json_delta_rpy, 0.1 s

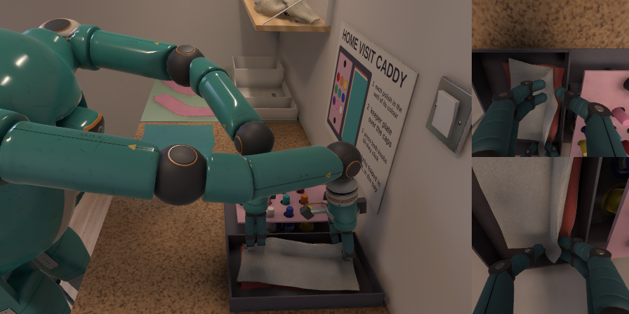R 711 -150 828, 21 4 -98, 4 100 5, 22, tips 0 -19 145, 12 19 146, -12 20 146. L 520 -124 845, 6 -1 -100, 4 100 0, 13, tips 0 16 144, 12 -15 146, -12 -12 145. Base. Camera 430 -726 1411, 6 85 -52, 100 -5 3

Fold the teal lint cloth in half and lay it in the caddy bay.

{"right": {"position": {"x": 0.7, "y": 0.5, "z": 1.9}, "grip": 0.23, "thumb": {"thumb_x": 0.0, "thumb_y": 1.3, "thumb_z": 0.5}}, "left": {"position": {"x": 0.3, "y": 0.0, "z": 1.8}, "grip": 0.20}}
